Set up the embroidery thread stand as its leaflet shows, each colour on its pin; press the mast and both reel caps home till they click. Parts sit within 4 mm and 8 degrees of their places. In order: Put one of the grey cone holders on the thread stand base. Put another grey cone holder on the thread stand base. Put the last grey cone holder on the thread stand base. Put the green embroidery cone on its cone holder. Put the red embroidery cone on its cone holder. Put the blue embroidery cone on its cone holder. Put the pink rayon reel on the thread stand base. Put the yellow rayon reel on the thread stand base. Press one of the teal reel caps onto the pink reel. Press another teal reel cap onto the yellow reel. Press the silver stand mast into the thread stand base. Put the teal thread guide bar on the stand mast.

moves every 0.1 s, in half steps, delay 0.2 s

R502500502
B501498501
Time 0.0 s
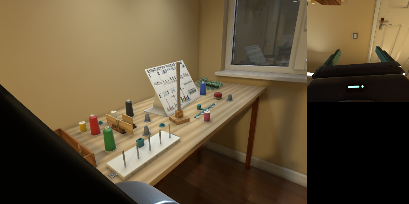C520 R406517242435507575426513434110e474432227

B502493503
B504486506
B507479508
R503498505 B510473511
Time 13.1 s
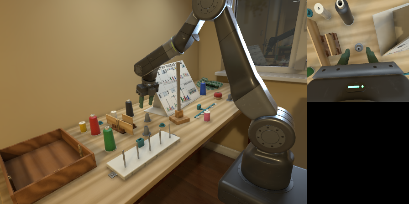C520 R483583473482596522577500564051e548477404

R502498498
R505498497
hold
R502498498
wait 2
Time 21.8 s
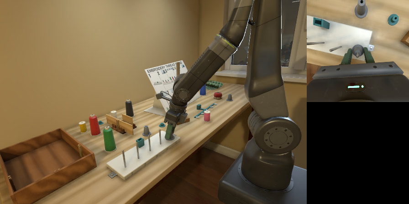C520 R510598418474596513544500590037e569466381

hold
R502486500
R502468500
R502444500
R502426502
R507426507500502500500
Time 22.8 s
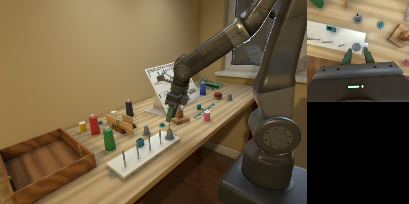C520 R514578421474596514547500588037e590464375

R550492555500512500500
R550498553500512500500
R550500553502512500500
R550500553502512500500
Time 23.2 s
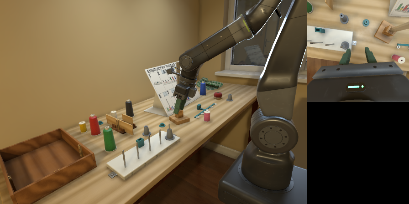C520 R525576433474595515554501584051e593465373

R550502553502514500500
R550504553502514498500
R550504553500514498500
R550502553500514500500
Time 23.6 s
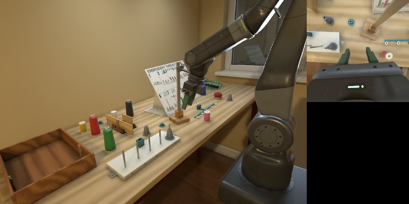C520 R536576445476595518562501579051e592465373

R552502555502516500500
R554502555502516498500
R555504558502516498500
R557504560502518500500
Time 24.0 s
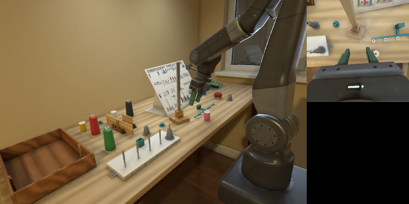C520 R547576456477595521570501571051e588464376

R559502562500520500500
R562502565500520500500
R566504570502520498500
R569504574502522498500
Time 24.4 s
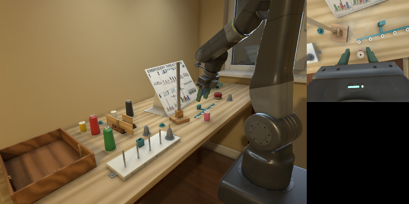C520 R560577470480595524579501561051e585465384

R573504577502524500500
R576504577502524500500
R576502577502524498500
R576502579502524498500
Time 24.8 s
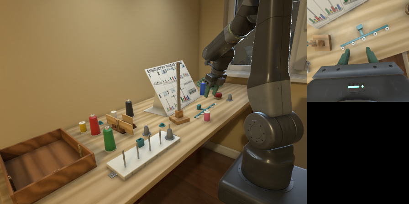C520 R576578487484595528588501547051e584467396

R576504579502524498500
R576504579502524500500
R574504579502522500500
R576504579502520498500
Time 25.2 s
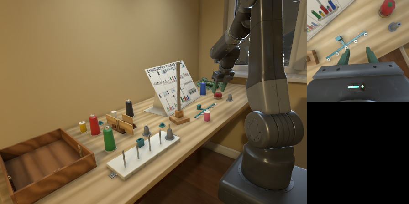C520 R592579504489594531595501531051e587470410

R576504577502520498500
R575506575502518498500
R573512575502518498500
R566522568502516500500
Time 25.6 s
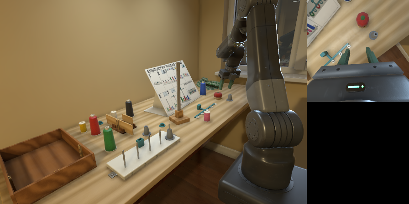C520 R609580521494594533599501516051e592477425

R555530558502512500500
R535534534502508498500
R516534515
R504524503500502500500
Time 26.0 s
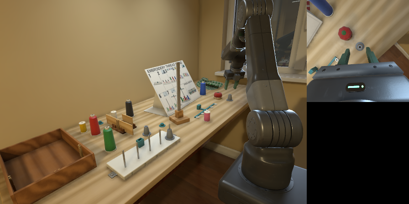C520 R621587534497594534600501507051e596484438

R500516498
hold
hold
hold
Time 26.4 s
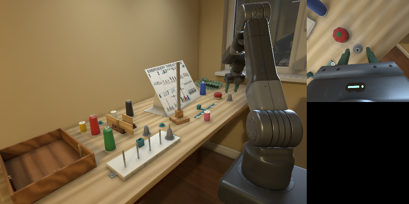C520 R621591534497594533600501506051e597486440

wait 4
R499498496
hold
hold
hold
R496512497
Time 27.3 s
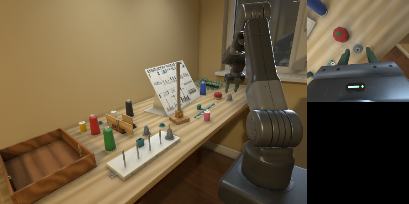C520 R621590534497594534600501506051e597486440

R494526499502500498500
R496542499
R498548498
R500538498
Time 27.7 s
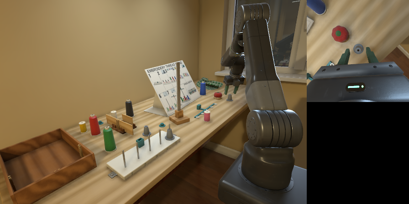C520 R621596534498594534600500506051e597488442

R500522498
hold
hold
R500498498500500500460
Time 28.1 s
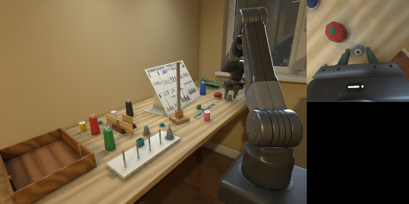C520 R621602534498594534600500506051e597490445

R500498498500500500460
R500498498500500500460
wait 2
R498498498502500500466
hold
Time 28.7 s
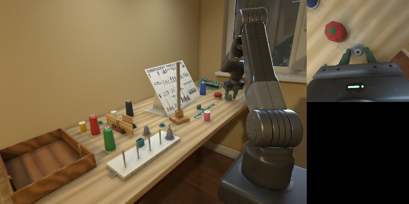C520 R621602534498594534600500506027e597490445

R500498498500500500500
R500498500
hold
hold
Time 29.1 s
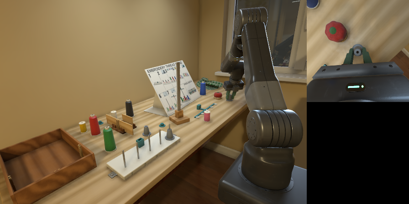C520 R621602534498594535600500506027e597490445

hold
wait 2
R498486498
R497474493500498500500
R481460479500494500500
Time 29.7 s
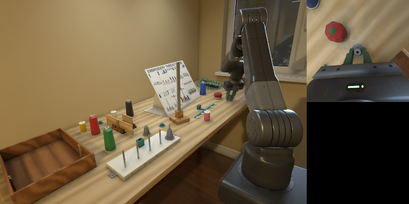C520 R621601534498594535600500506027e597490444

R464454460500490500500
R445456442500486500500
R431464428500484500500
R426472421500480500500
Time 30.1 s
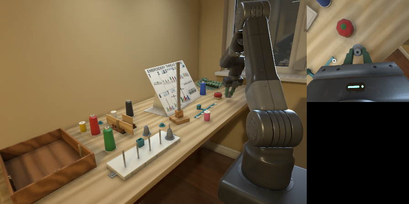C520 R613592527495594534599500513027e594482435

R424478421500478500500
R424482421498478500500
R424482421498478500500
R422482418500476502500
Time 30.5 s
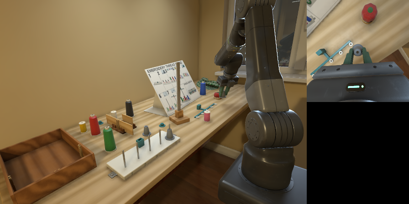C520 R597587510491594534596499528027e588474419

R422484418500474502500
R424484419498474500500
R422484418498474500500
R422482418500474502500
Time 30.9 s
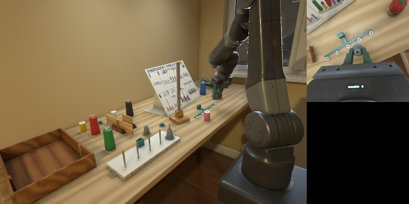C520 R580584492485594531589499545027e584468404

R422482420500472502500
R424484423500472502500
R427484423498474500500
R431484426498474500500
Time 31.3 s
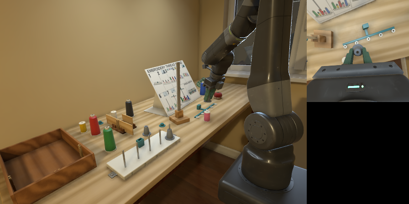C520 R564581475479594528578499562027e584465388

R434486430500474502500
R438486435500476502500
R439486437498478502500
R441488440498480500500
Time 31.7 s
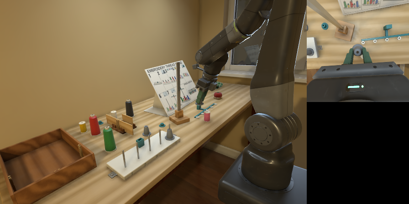C520 R550577460474594523565499576027e588464377

R443488442500480500500
R444488444500480502500
R446488445500480502500
R446488447498482502500
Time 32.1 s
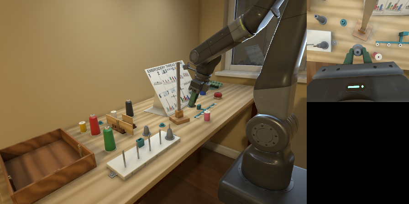C520 R537575447471594519553499585027e592465372

R448488447498482500500
R448488447500482500500
R446488447500482502500
R446488445498482502500
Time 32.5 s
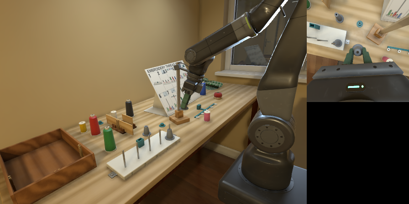C520 R526573435469594515541499591027e596465370

R446488445498482502500
R444486444500484502500
R443486442500484500500
R441488440498482500500
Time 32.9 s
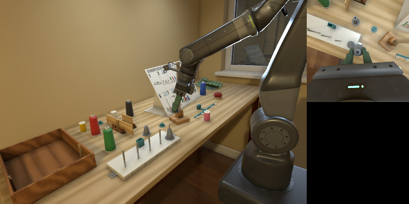C520 R515570422467594511529499596027e598465372

R439490437498482502500
R438494435500484502500
R436502433500484500500
R436514435498484500500
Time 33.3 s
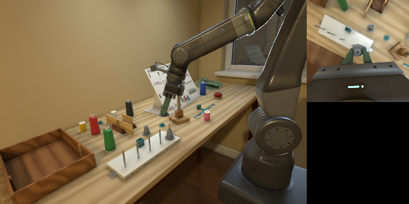C520 R502568409466594506517499599027e595465374

R441528442498486502500
R460538459500488502500
R479542478500492500500
R491532492
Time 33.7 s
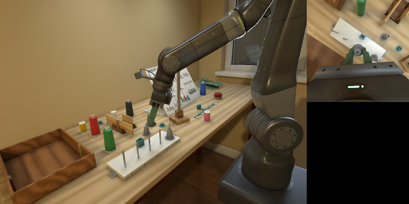C520 R491574396466594503506499600027e583465376

R498520500500498502500
hold
hold
hold
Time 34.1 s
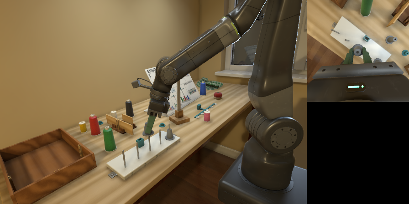C520 R490579395465594502504499600027e579465376

R500500500
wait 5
R501500504
hold
hold
hold
